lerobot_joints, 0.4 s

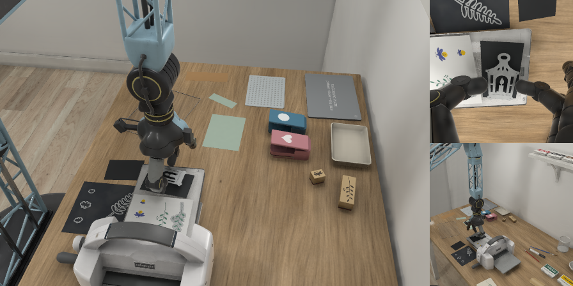R joints 5 55 0 126 -1 -1 -89, 523 -40 844, -1 0 -100, 9 100 0, 41, tips 0 -33 158, 30 103 172, 0 31 160, -30 108 170. Torso joints 690. Camera 735 -637 1557, -12 70 -70, 99 15 -1
{"j1.pos": 5.1, "j2.pos": 54.7, "j3.pos": 0.1, "j4.pos": 126.4, "j5.pos": -0.9, "j6.pos": -0.5, "j7.pos": -89.0, "grip.pos": 27, "thumb_x.pos": 0.0, "thumb_y.pos": -32.6, "thumb_z.pos": 158.0, "index_x.pos": 30.3, "index_y.pos": 103.0, "index_z.pos": 172.2, "middle_x.pos": 0.0, "middle_y.pos": 31.4, "middle_z.pos": 159.8, "ring_x.pos": -30.3, "ring_y.pos": 107.6, "ring_z.pos": 170.0, "t1.pos": 689.5}

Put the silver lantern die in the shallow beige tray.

{"j1.pos": 7.4, "j2.pos": 53.1, "j3.pos": 2.4, "j4.pos": 126.6, "j5.pos": -2.7, "j6.pos": -0.9, "j7.pos": -90.3, "grip.pos": 17, "thumb_x.pos": 0.0, "thumb_y.pos": -29.7, "thumb_z.pos": 157.0, "index_x.pos": 30.3, "index_y.pos": 102.9, "index_z.pos": 172.3, "middle_x.pos": 0.0, "middle_y.pos": 26.4, "middle_z.pos": 158.1, "ring_x.pos": -30.3, "ring_y.pos": 102.8, "ring_z.pos": 172.3, "t1.pos": 689.6}
